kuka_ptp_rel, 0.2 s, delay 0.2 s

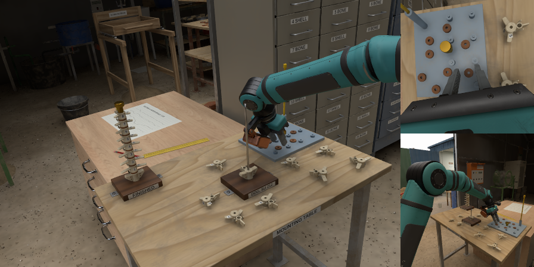R joints 7 26 87 -30 72 -76, 862 -203 45, -8 -46 -88, -99 17 0, 35. Camera 338 740 605, 62 -66 -43, -76 -65 -10

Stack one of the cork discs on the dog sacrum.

PTP_REL {A1 0.01, A2 0.07, A3 0.14, A4 -0.03, A5 -0.18, A6 0.10}
